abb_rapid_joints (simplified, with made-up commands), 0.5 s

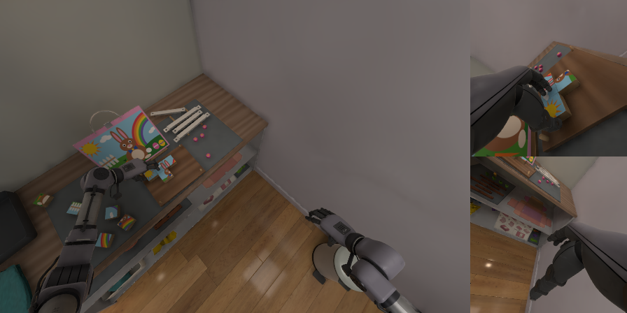R joints -50 51 133 29 -36 4, 260 -329 96, 0 0 -100, 86 52 0, 96, tips 15 -12 123, 26 105 124, 5 106 125, -16 106 122, -40 102 103. L joints 7 36 80 79 -60 -67, 500 410 51, 19 -13 -97, -65 72 -23, 60, tips 15 -9 124, 24 -85 126, 5 -84 125, -11 -40 66, -27 -37 59. Torso joints 600. Base. Head 1 64. Camera 221 1 832, 43 1 -90, 2 -100 0
T_ROB_R: MoveAbsJ [-50.1,51.2,132.9,28.7,-36.2,4.3], v10, fine, tool0;
T_ROB_R: g_MoveTo 96.0;
T_ROB_R: Set_thumb [15.1,-12.1,123.1];
T_ROB_R: Set_index [25.9,105.4,124.4];
T_ROB_R: Set_middle [5.0,106.3,125.3];
T_ROB_R: Set_ring [-16.1,106.2,121.7];
T_ROB_R: Set_little [-39.7,102.1,103.2];
T_ROB_L: MoveAbsJ [7.4,36.1,79.6,79.2,-60.1,-67.4], v10, fine, tool0;
T_ROB_L: g_MoveTo 60.4;
T_ROB_L: Set_thumb [14.9,-9.0,124.5];
T_ROB_L: Set_index [23.9,-84.6,125.6];
T_ROB_L: Set_middle [5.0,-84.2,125.5];
T_ROB_L: Set_ring [-11.3,-40.3,65.6];
T_ROB_L: Set_little [-27.0,-37.4,59.3];
Set_torso [600.3];
Set_base [0.0,0.0,0.0];
Set_head [0.9,64.4];

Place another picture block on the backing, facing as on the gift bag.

T_ROB_R: MoveAbsJ [-50.3,51.4,132.9,28.6,-36.0,4.5], v10, fine, tool0;
T_ROB_R: Set_thumb [15.0,-12.0,123.1];
T_ROB_R: Set_ring [-16.1,106.2,121.8];
T_ROB_R: Set_little [-39.7,102.0,103.2];
T_ROB_L: MoveAbsJ [4.2,39.8,86.2,78.3,-58.5,-58.5], v60, fine, tool0;
T_ROB_L: g_MoveTo 60.3;
T_ROB_L: Set_thumb [14.8,-9.3,124.5];
T_ROB_L: Set_index [24.3,-84.7,125.6];
T_ROB_L: Set_middle [5.0,-84.4,125.5];
T_ROB_L: Set_ring [-11.5,-40.6,65.4];
T_ROB_L: Set_little [-27.2,-37.4,59.4];
Set_base [0.0,-0.1,0.0];
